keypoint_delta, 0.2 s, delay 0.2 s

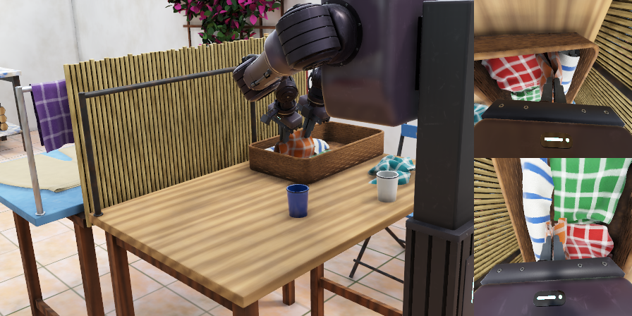R 209 471 1769, -25 92 30, 62 39 -68, 3. L 129 464 1697, 1 87 50, -62 -39 68, 3. Camera 583, -2 29 96, 100 5 0

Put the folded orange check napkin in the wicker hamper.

R510516486509505492503500497 L511516486508505492502500498
